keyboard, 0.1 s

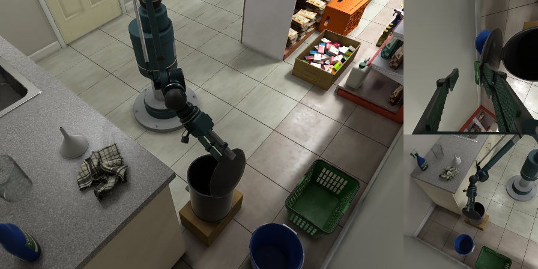R 61 990 657, 62 70 -35, -49 69 53, 70. Camera 1837, -3 79 61, 100 3 0

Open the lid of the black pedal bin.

> d12 r1 s10
